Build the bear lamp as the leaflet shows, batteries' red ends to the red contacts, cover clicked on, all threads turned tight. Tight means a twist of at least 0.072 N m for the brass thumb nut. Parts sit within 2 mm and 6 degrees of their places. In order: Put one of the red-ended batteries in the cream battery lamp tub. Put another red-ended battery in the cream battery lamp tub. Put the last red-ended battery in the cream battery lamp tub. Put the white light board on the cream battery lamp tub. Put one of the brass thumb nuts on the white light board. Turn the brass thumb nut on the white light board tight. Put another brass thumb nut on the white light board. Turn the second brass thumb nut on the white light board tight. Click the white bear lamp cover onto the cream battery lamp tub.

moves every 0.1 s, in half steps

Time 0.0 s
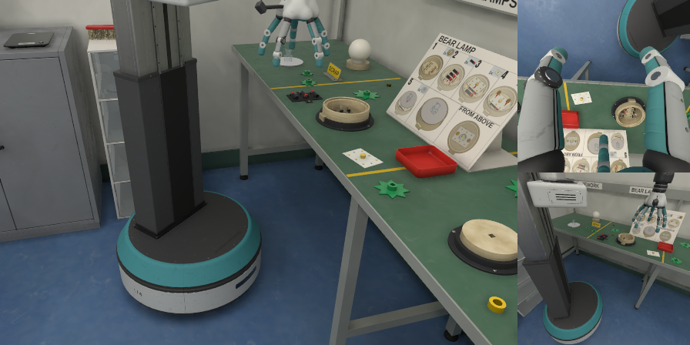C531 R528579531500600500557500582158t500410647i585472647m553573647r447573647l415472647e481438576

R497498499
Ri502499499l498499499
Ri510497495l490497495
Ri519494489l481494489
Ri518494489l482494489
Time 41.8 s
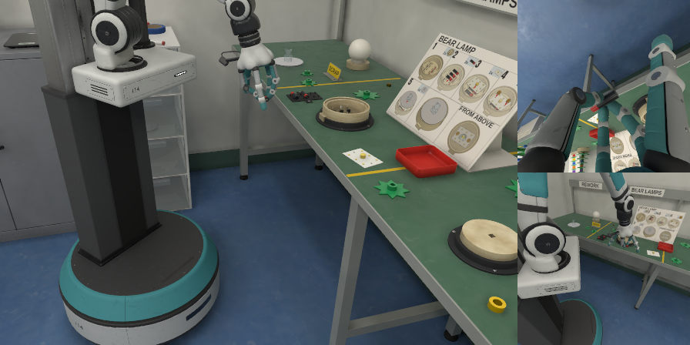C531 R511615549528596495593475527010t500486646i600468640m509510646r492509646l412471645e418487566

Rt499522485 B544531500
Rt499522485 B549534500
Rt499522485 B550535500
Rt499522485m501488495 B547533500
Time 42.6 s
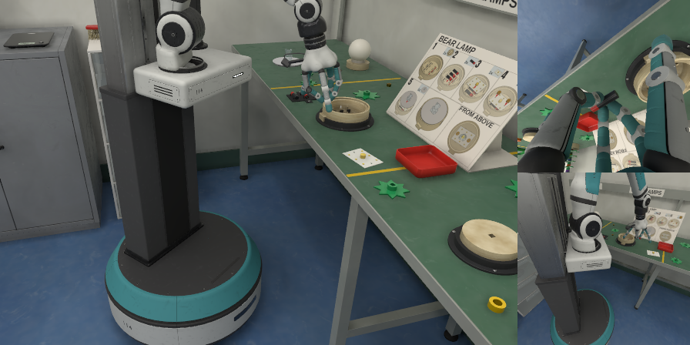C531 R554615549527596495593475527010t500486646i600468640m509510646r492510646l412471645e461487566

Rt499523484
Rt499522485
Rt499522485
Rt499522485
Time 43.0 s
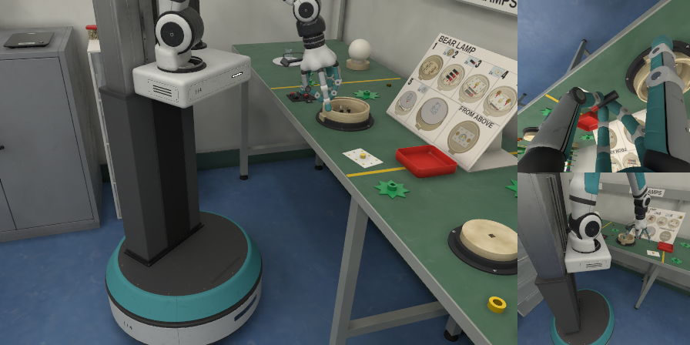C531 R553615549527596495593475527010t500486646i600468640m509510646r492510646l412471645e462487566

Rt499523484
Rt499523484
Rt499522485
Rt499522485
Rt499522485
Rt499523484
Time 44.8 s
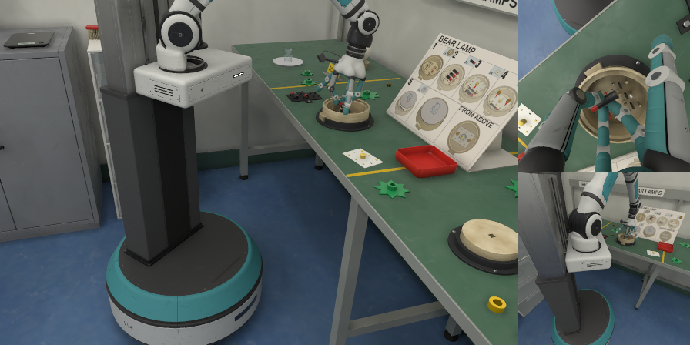C531 R571632582482598495593519531010t500487646i600468640m509510646r492510646l412471645e504506576

R497502499t498523484
Rt498523484
Rt498523484
Rt498523484
Rt498523484
Rt498523484
Rt498523484
Rt498523484
Rt498523484m502488495
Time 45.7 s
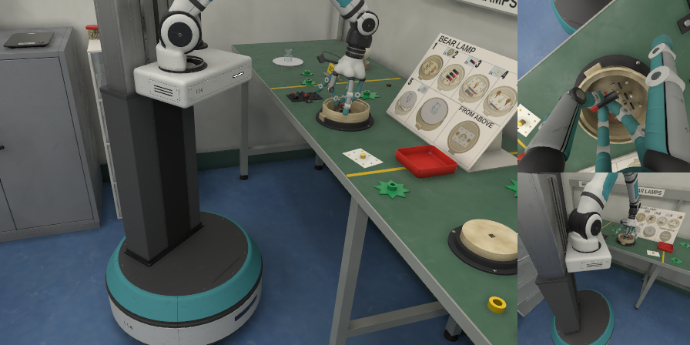C531 R571632582482598495593519531010t500487646i600468640m509510646r492510646l412471645e504506576

R494498499t498523484
Rt498523484
Rt498523484
Rt498523483
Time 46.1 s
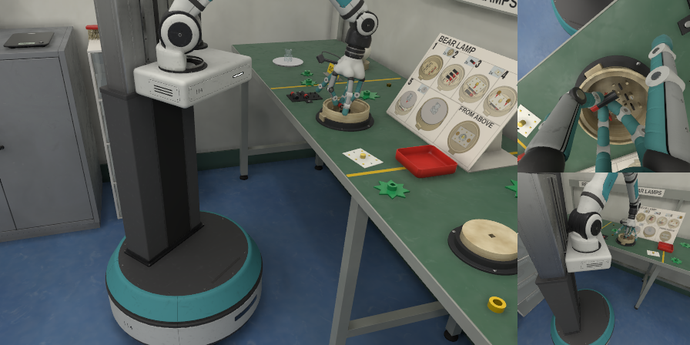C531 R571632582482598495593519531010t500487646i600468640m509510646r492510646l412471645e504506576

Rt498523483
R497502499t498523484
R501520502498502501500t498522485
R503536505498504501500t498522485
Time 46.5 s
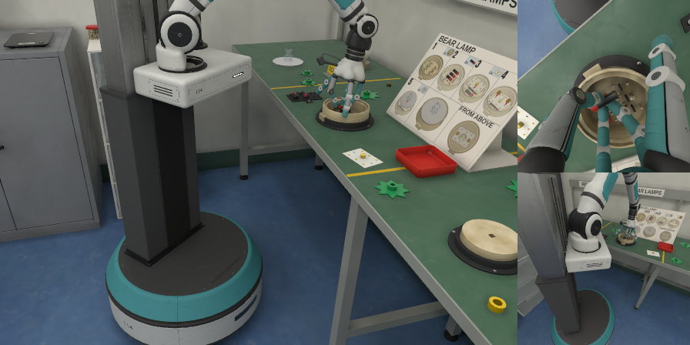C531 R571635582481598495593519530010t500487645i600468640m509510646r492510646l412471645e505507576

R503536505t498522485r501481490
R501526502t498522485
R497520499t498522485
R497516499t498522485m502489495
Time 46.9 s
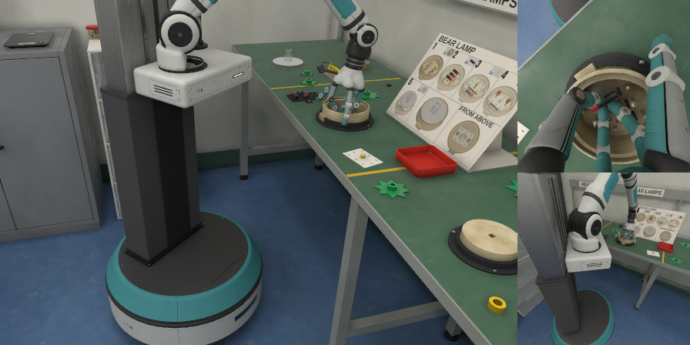C531 R572641583481598495594519529010t500486646i600468640m509510646r493509645l412471645e509510577

Rt498522484
R497506499500502500500t498523484r500483491
Rt498523484
Rt498523484
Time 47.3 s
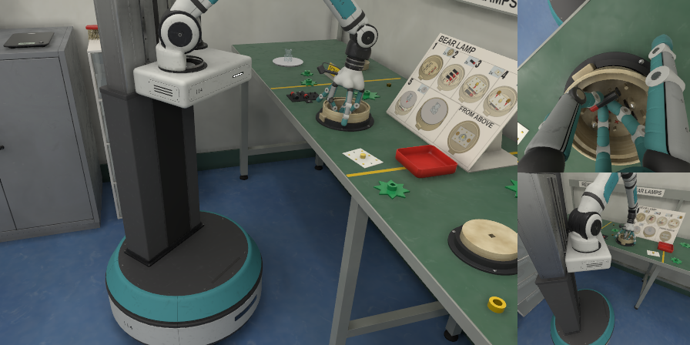C531 R572641583481598495594519528010t500486646i600468640m509510646r492509645l412471645e509511577

Rt499517490m499494498r501489495
Rt500505497m500498499r500496498
Rt500499500m501500500r499500500
Rm501500500r499500500
Rt500500499m502501500
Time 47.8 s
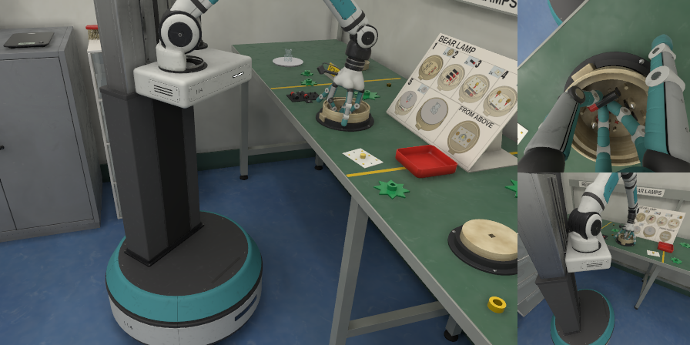C531 R572642583481598495594519528012t500484646i600468640m508510645r493509645l412471645e509511577

R496500498t500500499r498501500
Rt500500499m503502500r498502500
Rm503502501
R494498499r497502501
R493492500503500493500m504502502
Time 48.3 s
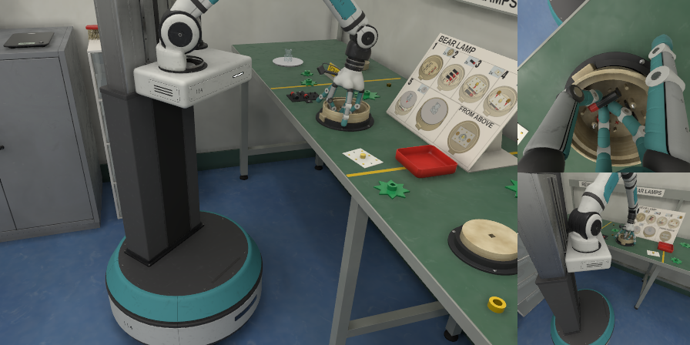C531 R572642583481598495594519528014t500483646i600468640m509512645r493511644l412471645e509511577

R491486501504500485500r496501501
R488480501506500474500r496501501
R488478501507500471500i502499499m501501500r499501500l497499499
R492484498505500482500t500499501i507498495m499501500r500502501l488496493
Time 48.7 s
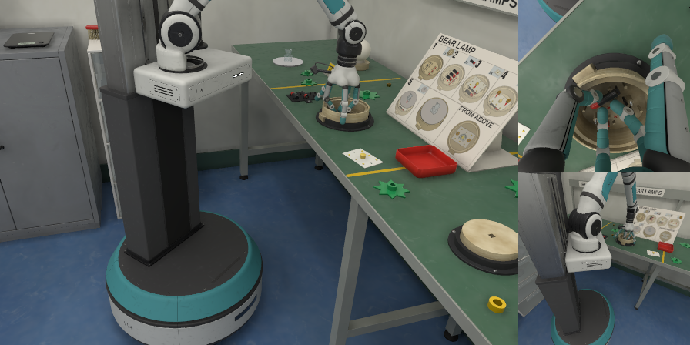C531 R571638583497600499596503529018t500483645i600468640m513513646r489512645l411471645e501503575

Ri506498495l487496492
Rt500499501m499501500r500502501l487496492
Ri509497492l489497492
Rm499501500l491498494
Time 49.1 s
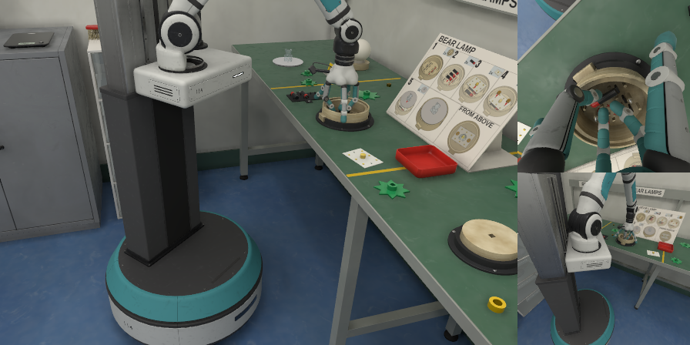C531 R571638583499600500596501529020t500482647i604467637m511514646r489514646l396466636e500503575

R497498499i508497493l491497493
Rt500504500i506498494m498498501r502498501l494498495
Rt500505500m497497501r502497501
Rt500505500m497496500r503496500
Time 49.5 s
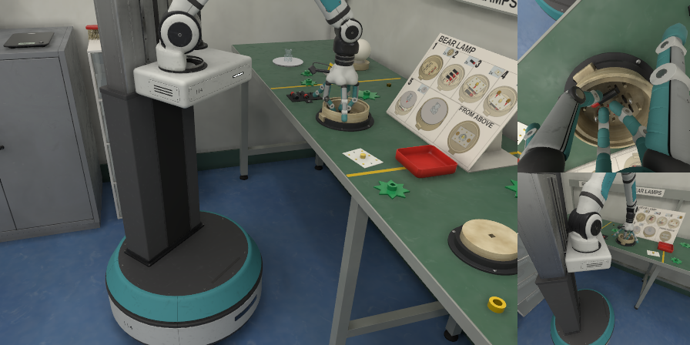C531 R571638583499600500596501529016t500485647i609465633m510514647r490513647l388464630e500503575

Rt500505500m496495500r504495500
Rt500505500m496495500r504495500
Rt500505500m497495500r503495500
Rt500505500m495493501r505494501
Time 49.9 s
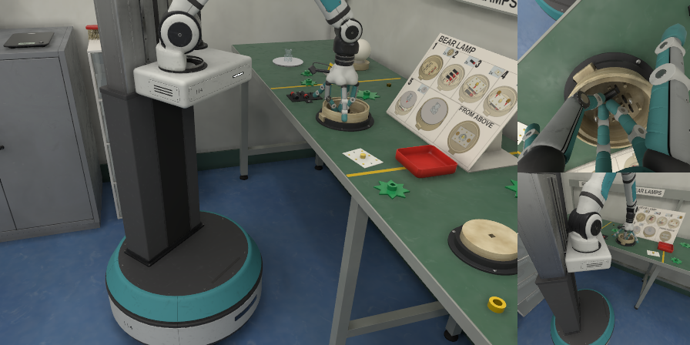C531 R571638583499600500596501529005t500491647i609465633m507509648r493508648l387463629e500503575

Rt500504500r505495501
Rt500505497i503499497m495494495r505495495l502501502
Ri502499498l503501503
R496504501l504501504
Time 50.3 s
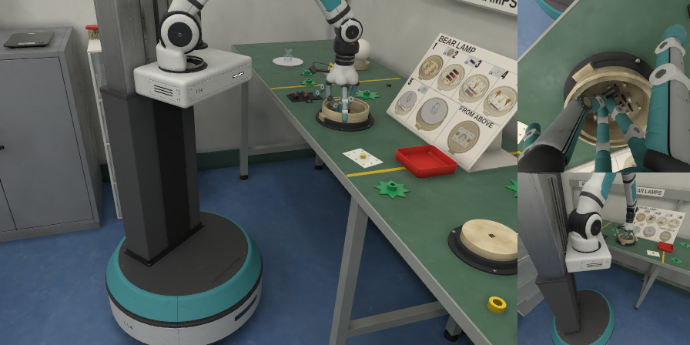C531 R571638583500600500596500529000t500495646i608465633m506506649r494506648l389464630e500502575

R496508501t500500499i499500500m497498496r503498496l506502505
R496512498t500499500
R496516498i499500500l503501502
R496518498t500501499i503499498m495495496r505495496l502501501
